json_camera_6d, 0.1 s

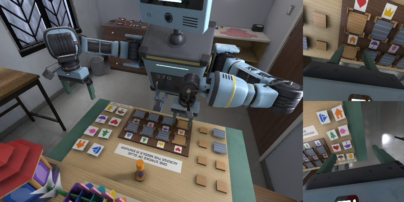R -303 -32 632, -2 77 64, -96 -20 22, 110. L 141 99 693, -2 77 64, -96 -20 21, 58. Base. Camera 1434, 2 -77 -64
{"right": {"position": [-0.303, -0.032, 0.632], "rotation": [-0.296, 0.609, -0.736, -0.955, -0.202, 0.217], "gripper": 0.110}, "left": {"position": [0.141, 0.099, 0.693], "rotation": [-0.293, 0.603, -0.742, -0.956, -0.205, 0.211], "gripper": 0.058}, "base": [0.000, 0.000, 0.000]}

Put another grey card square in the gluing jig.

{"right": {"position": [-0.303, -0.032, 0.632], "rotation": [-0.296, 0.609, -0.736, -0.955, -0.203, 0.217], "gripper": 0.110}, "left": {"position": [0.187, 0.121, 0.671], "rotation": [-0.301, 0.607, -0.736, -0.954, -0.206, 0.220], "gripper": 0.058}, "base": [0.000, 0.000, 0.000]}
